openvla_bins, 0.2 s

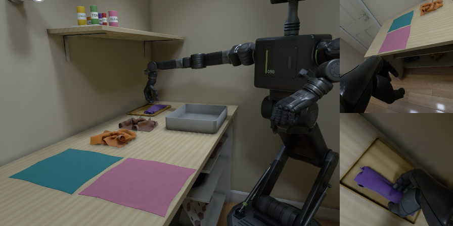R -107 -91 1684, 47 88 1, -80 42 43, 36, tips 15 21 124, 21 72 125, 4 73 125, -13 73 121, -28 75 109. L 360 54 793, -8 94 32, 98 2 18, 19, tips 15 -23 124, 16 -70 125, 6 -43 74, -10 -40 66, -21 -39 59. Base. Camera 1191, -2 -97 -24

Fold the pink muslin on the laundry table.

138 115 119 120 129 114 97 128 128 128 128 128 128 128 128 128 128 128 128 128 128 128 128 128 128 128 128 128 51 128 128 128 128 128 128 128 128 128 128 128 128 128 128 128 128 128 128
